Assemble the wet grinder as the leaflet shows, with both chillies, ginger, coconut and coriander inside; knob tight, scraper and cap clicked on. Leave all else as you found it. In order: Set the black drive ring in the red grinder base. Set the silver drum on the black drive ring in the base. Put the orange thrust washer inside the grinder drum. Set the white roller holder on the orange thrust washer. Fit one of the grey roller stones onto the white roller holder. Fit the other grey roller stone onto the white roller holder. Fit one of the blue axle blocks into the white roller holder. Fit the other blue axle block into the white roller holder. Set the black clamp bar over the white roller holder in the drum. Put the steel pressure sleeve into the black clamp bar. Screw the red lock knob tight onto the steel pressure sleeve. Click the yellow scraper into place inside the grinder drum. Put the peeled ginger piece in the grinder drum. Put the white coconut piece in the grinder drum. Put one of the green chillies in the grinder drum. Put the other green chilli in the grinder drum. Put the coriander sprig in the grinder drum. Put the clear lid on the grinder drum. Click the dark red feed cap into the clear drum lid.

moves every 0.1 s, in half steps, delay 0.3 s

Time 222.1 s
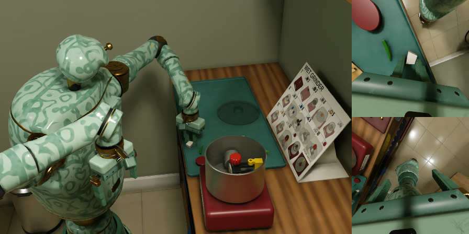C534 R450692451500600500439500421110e395637404 L501769593500600500419500558029e470684653

L498500502500500500497
hold
L498500500500500500497
hold
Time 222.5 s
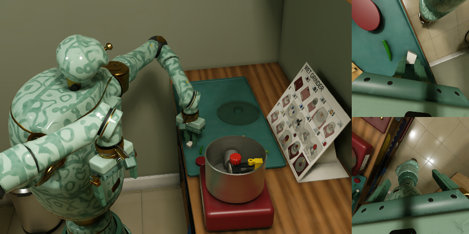C534 R450692451500600500439500421110e395637404 L502768593500600500419500558023e470684653

L500500500500500500497
hold
L500500500500500500497
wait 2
L500470496
L504440486500504500500
L509418462498512500500
L516410437500518500500
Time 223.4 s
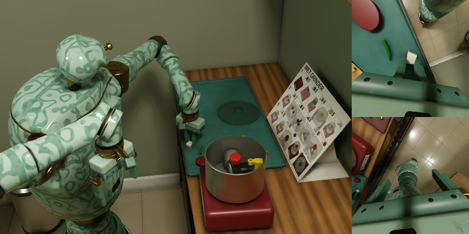C534 R450692451500600500439500421110e395637404 L501768594500600500419500558021e470684653

L521410421500524500500e571482460
L523412411500526502500
L523412409500526502500
L523412409500526500500
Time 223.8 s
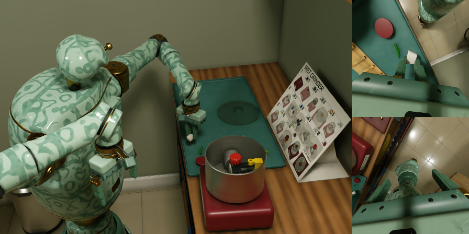C534 R450692452500600500439500421110e395637404 L503753586501600500423501564021e473683651

L523412409500528500500
L523414407500528500500
L523414407500526500500
L523414409498526500500
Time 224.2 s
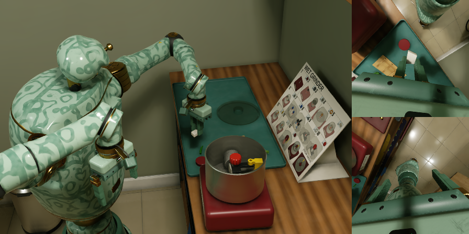C534 R450692451500600500439500421110e395637404 L508735568500600500436500577021e490676638

L523416409498528500500
L523426405498528500500
L526454393500530500500
L530484383500534500500
